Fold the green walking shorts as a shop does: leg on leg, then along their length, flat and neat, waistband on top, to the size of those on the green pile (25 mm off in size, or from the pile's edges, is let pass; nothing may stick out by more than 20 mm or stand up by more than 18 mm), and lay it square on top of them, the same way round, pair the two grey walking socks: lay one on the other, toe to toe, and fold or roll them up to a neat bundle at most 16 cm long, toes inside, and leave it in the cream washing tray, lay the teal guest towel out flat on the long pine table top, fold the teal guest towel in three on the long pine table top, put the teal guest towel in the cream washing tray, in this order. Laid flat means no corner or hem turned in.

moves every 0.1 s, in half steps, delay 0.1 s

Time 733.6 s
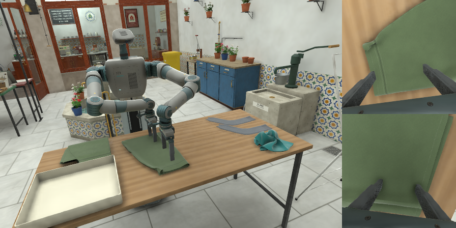C522 R455678568500600500456500590088e378596536 L485666500500600500465500594128e529581570

hold
hold
R505498507
R513498509
R519498512
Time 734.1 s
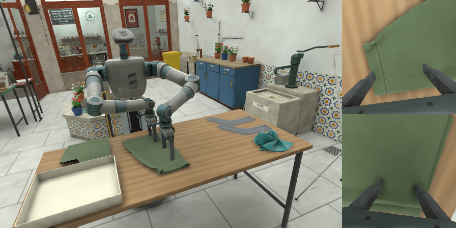C522 R455678568500600500456500590088e378596536 L485666500500600500465500594128e529581570

R521498512
R519498512
R519498514
R521498514
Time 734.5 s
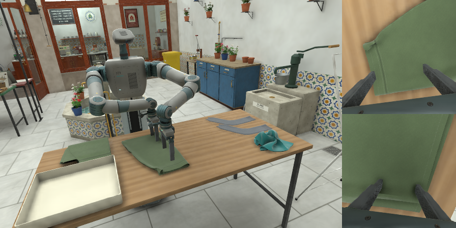C522 R458678570500600501456500590088e381596537 L485666500500600500465500594128e529581570

R521500512
R521498512
R519498512
R513498509
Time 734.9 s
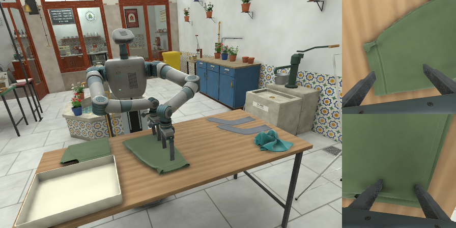C522 R462678572500600501456500590088e385597538 L485666500500600500465500594128e529581570

hold
R502498504
hold
hold
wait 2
